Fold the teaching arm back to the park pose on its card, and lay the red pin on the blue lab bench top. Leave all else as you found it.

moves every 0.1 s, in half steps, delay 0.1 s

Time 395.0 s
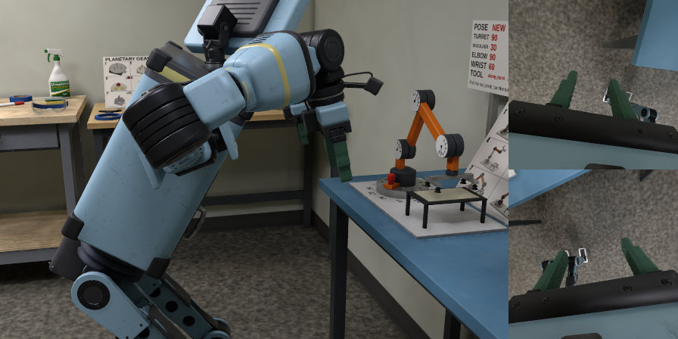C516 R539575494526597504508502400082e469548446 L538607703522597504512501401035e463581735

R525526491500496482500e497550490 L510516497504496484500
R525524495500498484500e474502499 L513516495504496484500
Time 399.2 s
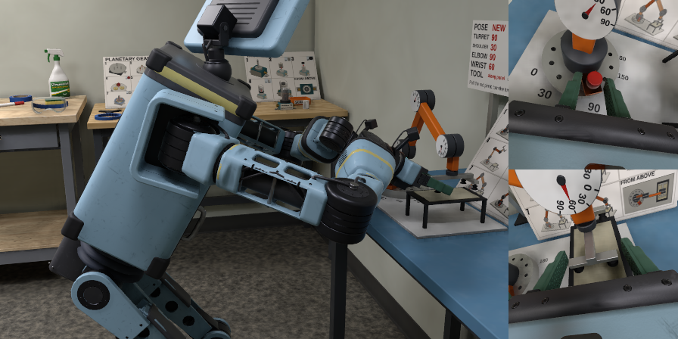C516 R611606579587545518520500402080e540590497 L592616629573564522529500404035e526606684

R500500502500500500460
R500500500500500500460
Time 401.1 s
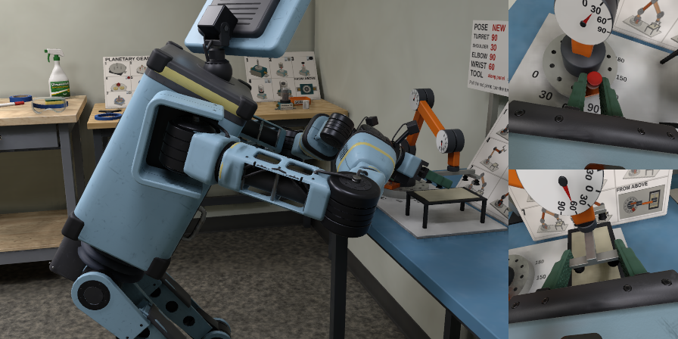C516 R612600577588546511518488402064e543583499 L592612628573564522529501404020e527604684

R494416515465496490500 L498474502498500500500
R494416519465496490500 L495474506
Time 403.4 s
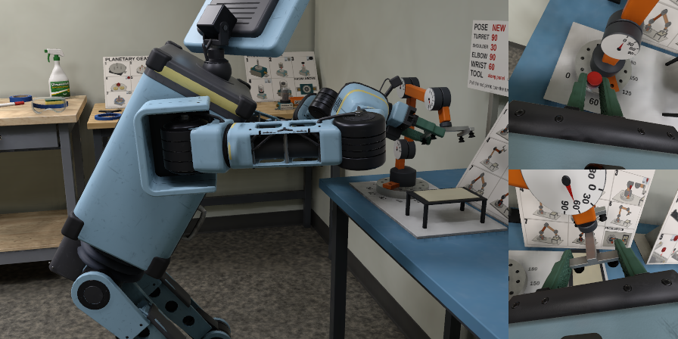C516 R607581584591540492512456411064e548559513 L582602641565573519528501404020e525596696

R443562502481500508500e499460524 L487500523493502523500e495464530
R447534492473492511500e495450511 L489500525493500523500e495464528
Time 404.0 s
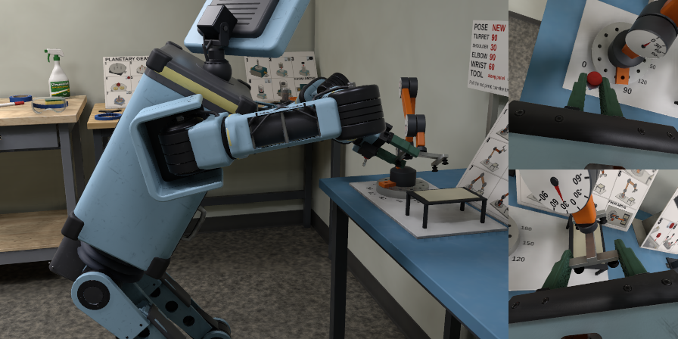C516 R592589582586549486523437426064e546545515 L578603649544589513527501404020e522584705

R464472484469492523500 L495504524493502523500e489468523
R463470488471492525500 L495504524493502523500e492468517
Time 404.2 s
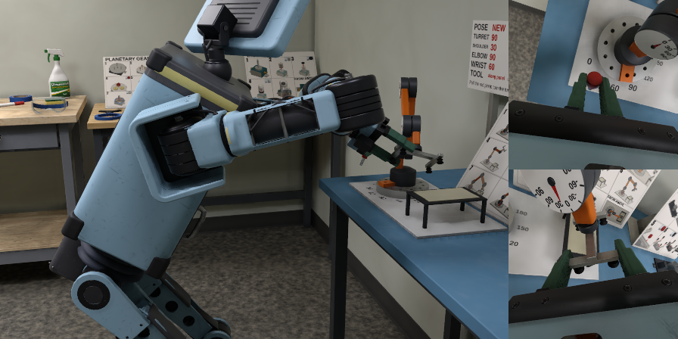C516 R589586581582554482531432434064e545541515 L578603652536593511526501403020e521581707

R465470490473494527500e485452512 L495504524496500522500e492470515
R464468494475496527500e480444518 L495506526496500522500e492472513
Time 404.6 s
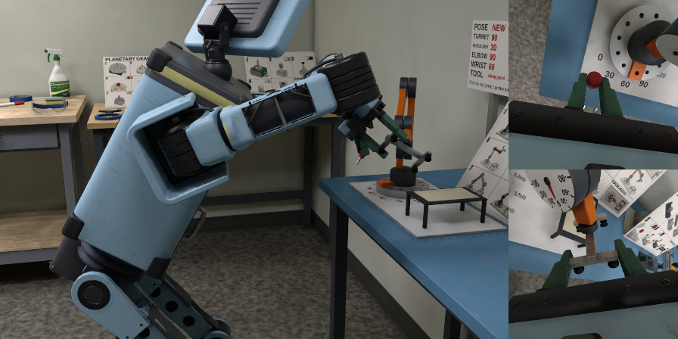C516 R582580580570566474547429448064e541531519 L577605657520598507525502403020e520575710

R467466504480500532500e480454532 L498508522493502523500e499476506
R469468509484502532500e486472533 L497510524495502524500e500480502
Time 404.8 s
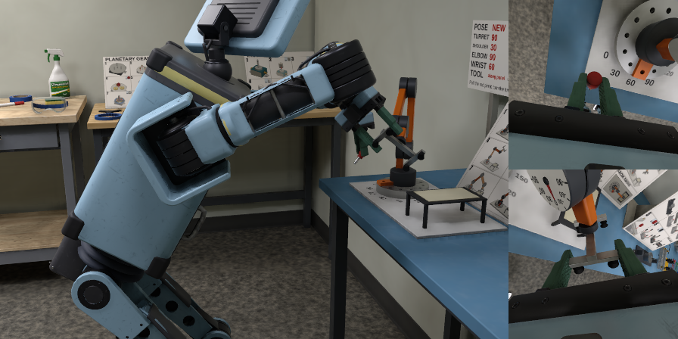C516 R579577580561572468556432452064e539526523 L577606660511599504524501403020e520572711

R470472513488504535500e492484535 L498510522496502522500e502486498
R471482521494506536500e489482541 L498514520496500522500e504490496
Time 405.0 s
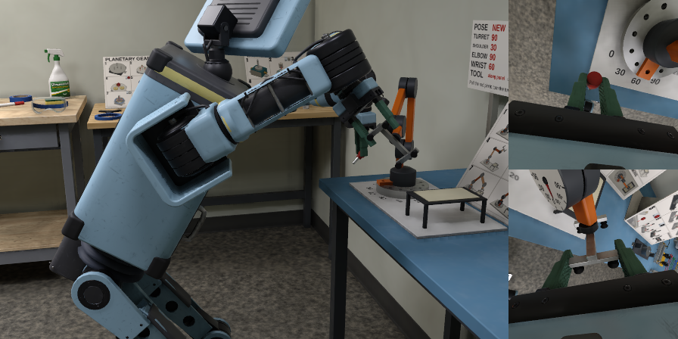C516 R576574581551578463563437455064e538525527 L577607662502600502523501403020e520570711

R473490529498506536500e491488543 L500516520494500521500e507488495
R477506540506508535500e501508540 L499516522493502523500e509492491
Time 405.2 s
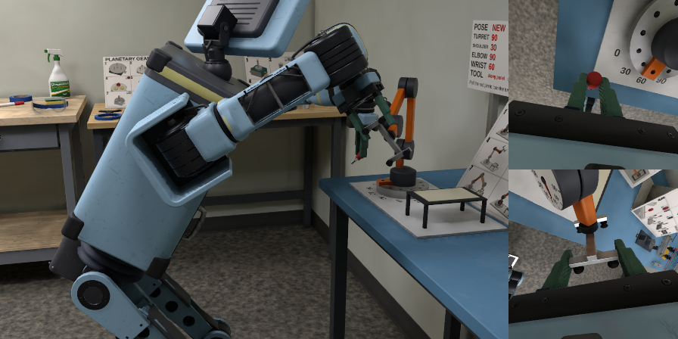C516 R573572583539583460569445453064e537523531 L576609664494600500523501403020e520569710

R483518546512508534500 L502518520493502523500e509494489
R490524551518510532500 L502520518495502524500e514488485
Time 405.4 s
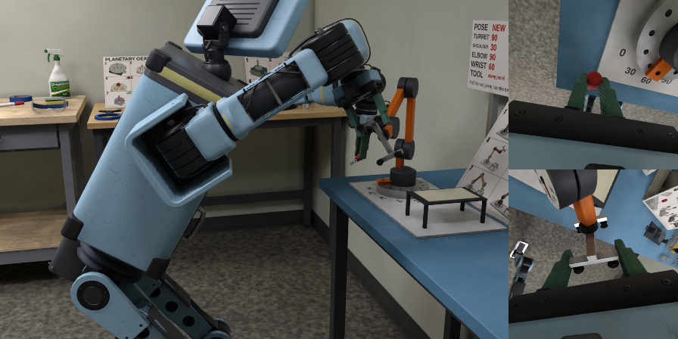C516 R571573587527588461572455448064e538525535 L576610666485599497523501403020e521569709

R494524554521512529500 L502520516496502522500e516484484
R498526552523514527500 L500522516494502521500e518492482
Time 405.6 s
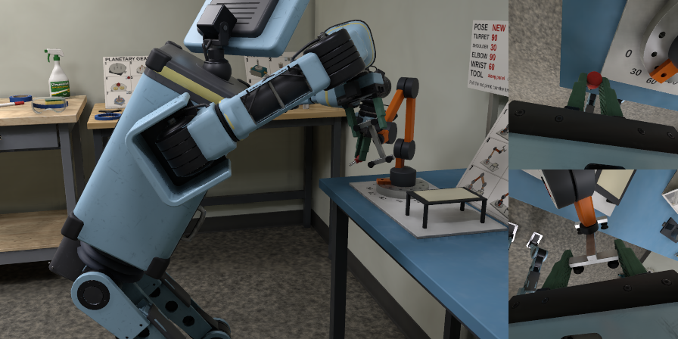C516 R570576591514593465574467442064e540529538 L577613668476597496522501402020e523567707

R504524553526516523500 L500522514493502523500e521494476
R510528551528516519500 L500528514495500524500e523498472
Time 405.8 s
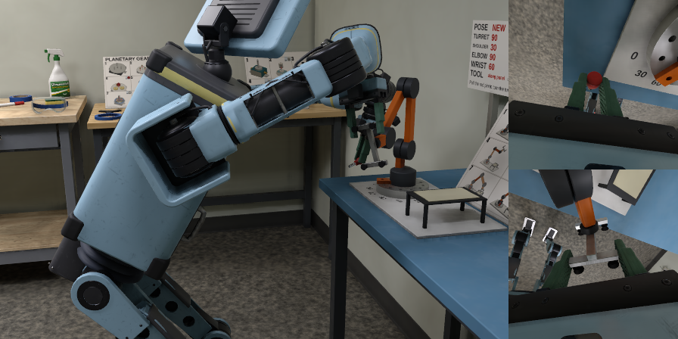C516 R569579596504596472573478435064e541533541 L577615670468595493521500402020e525567705

R515528548530514516500 L503530512496500522500e523504470
R517526542529512509500 L501532510496502518500e517506476
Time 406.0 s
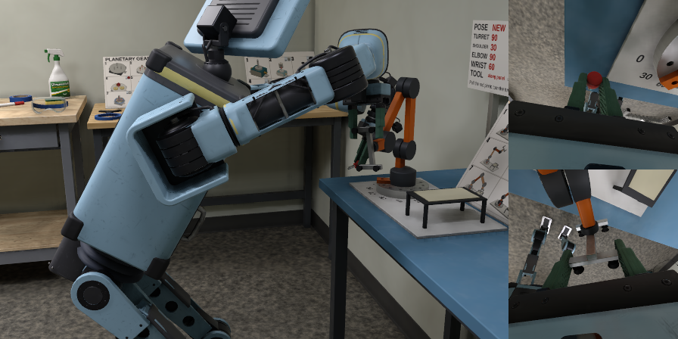C516 R570582601496598481570489430064e543537542 L577618671460591492521500402020e527567702

R516520534524510505500 L501532508497502512500e516504480
R511510523516508502500 L501528506499500506500e510504487
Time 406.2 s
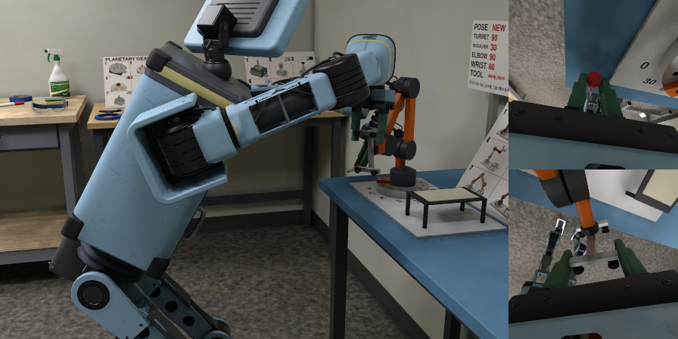C516 R572585604492599490568498426064e544539541 L577621672454588491520500402020e529567700

L502522504
R503498506 L500520502500500500500
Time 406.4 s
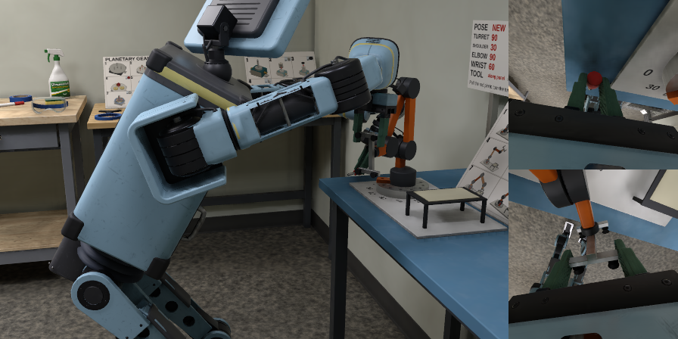C516 R573586606491599494566501425064e544540541 L577624673453588490521500402020e529568699

L500516502
L500512502
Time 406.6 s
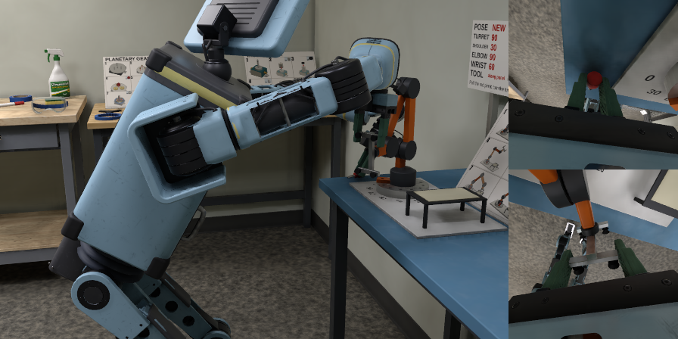C516 R573586606491599494566501425064e544540541 L577626673453588490521500402020e529569699

L500508500
L500504500
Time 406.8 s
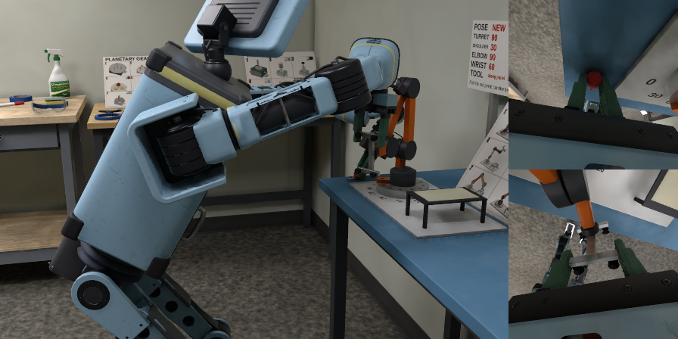C516 R573586606491599494566501425064e544540541 L577627673453588490521500402020e529569699

hold
hold
L500500500
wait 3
R504498504502500500522 L500500502500500500525
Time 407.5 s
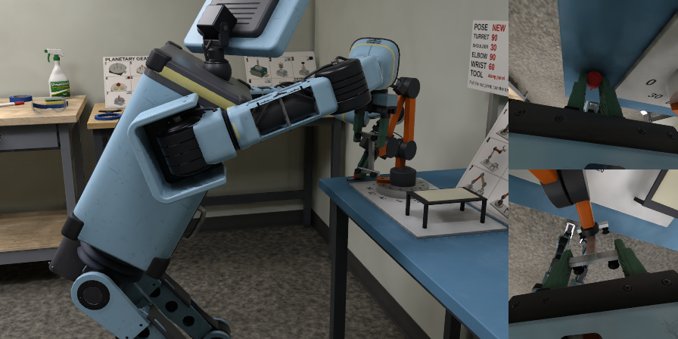C516 R573586606491599494566501425064e544540541 L577627673453588490521500402020e529569699

hold
hold
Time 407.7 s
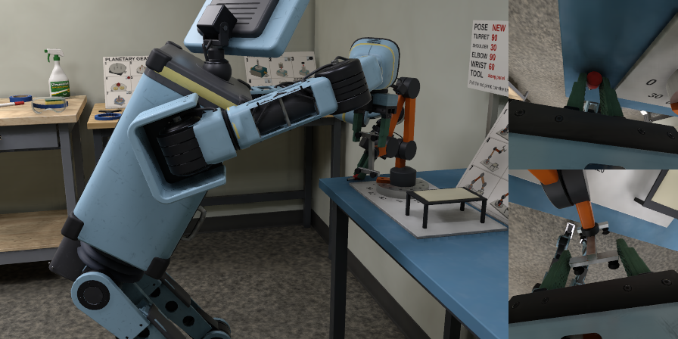C516 R573586606491599494566501425084e544540541 L577627673453588490521500402036e529569699

hold
L500500498
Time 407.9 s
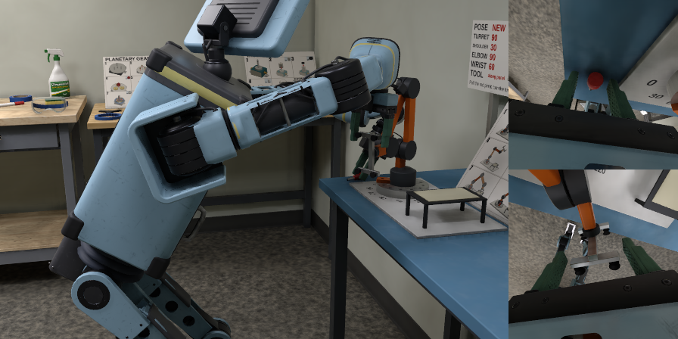C516 R573586606491599495566502425086e544540541 L577627673453588490521500402045e529569699

R500500500
R500488500 L500490500
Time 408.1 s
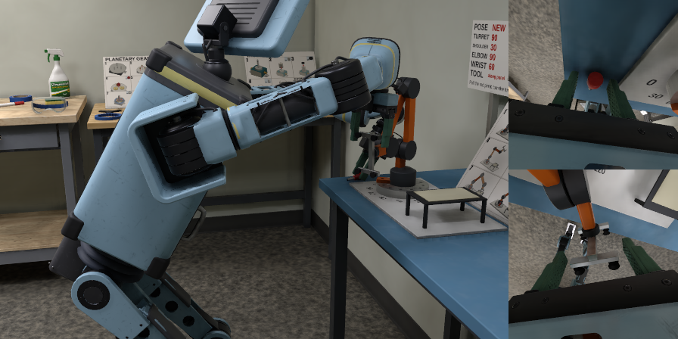C516 R573586606491599495566502425086e544540541 L577627673453588490521500402045e529569699

R498460496 L498464500
R492434481 L496434500e497464506
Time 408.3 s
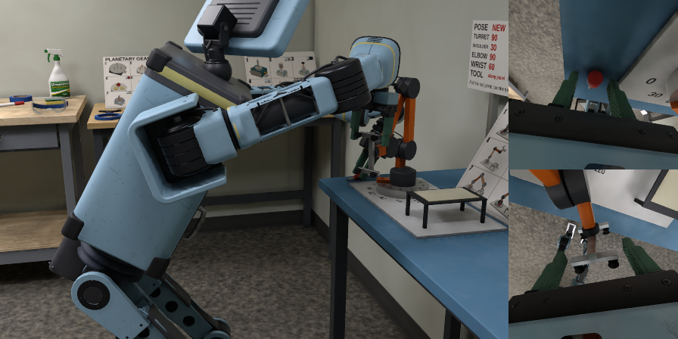C516 R573582606491599495566502425086e543538541 L577624673453588490521500402045e529568700

R479426455 L492412497e495440506
R464436431 L484400496e489422509
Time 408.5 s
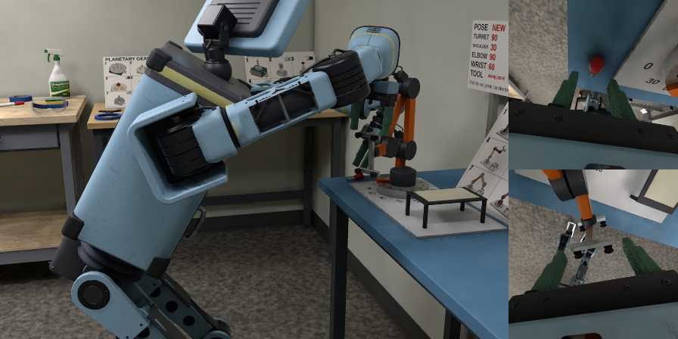C516 R571574602491600495566502425086e542534537 L576614673453588490521500402045e528562700

R453460414 L477396493e481414508
R457480421 L476412495e479424506
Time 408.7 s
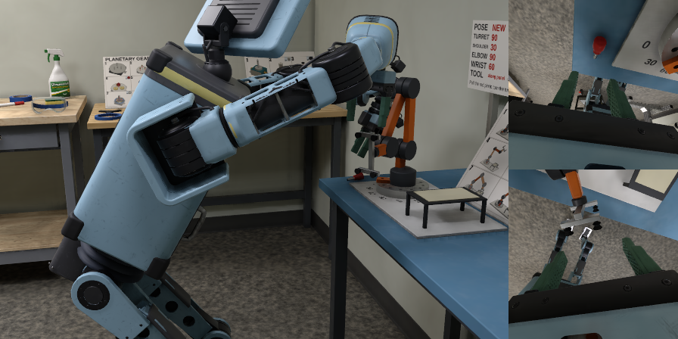C516 R566569593492600495566502425086e542532527 L574603672453588490521500402045e526553701

R475492455 L486454496e492462501
L498490500e496490500
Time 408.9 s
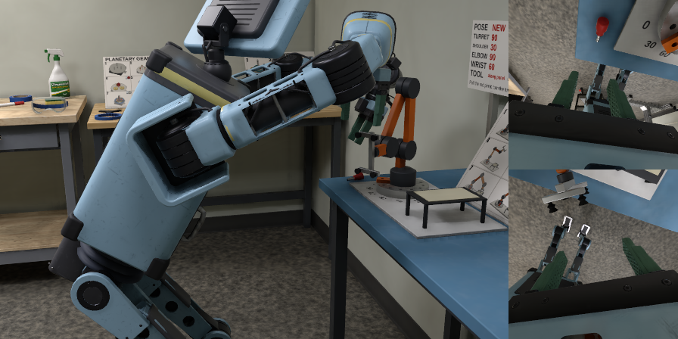C516 R563568587492600496566502425086e541531520 L572597672453588490521500402045e525547702

L502504504
hold
